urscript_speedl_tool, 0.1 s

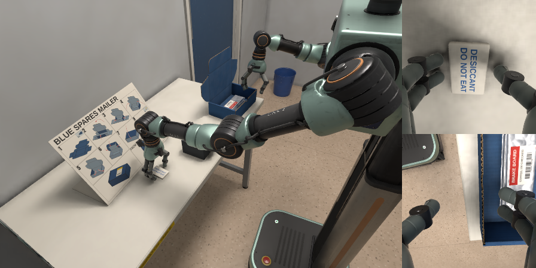R 226 614 1062, -10 98 -14, -82 0 58, 68, tips 0 -43 145, 12 42 147, -12 42 147. L -215 733 656, -1 100 -2, 56 2 83, 58, tips 0 38 145, 12 -37 147, -12 -37 147. Base. Camera 750, -4 64 76, 100 6 0

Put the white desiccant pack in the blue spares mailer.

speedl(in_tool([0.000, 0.000, 0.000, 0.00, 0.00, 0.00]), a=5) # right
rq_move(117) # right
set_thumb([0.000, 0.000, 0.000]) # right
set_index([0.000, 0.000, 0.000]) # right
set_middle([0.000, 0.000, 0.000]) # right
speedl(in_tool([0.000, 0.000, 0.000, 0.00, 0.00, 0.00]), a=5) # left
rq_move(153) # left
set_thumb([0.000, -0.057, 0.007]) # left
set_index([0.000, 0.046, -0.001]) # left
set_middle([0.000, 0.050, 0.003]) # left
set_base([0.000, 0.000, 0.00])
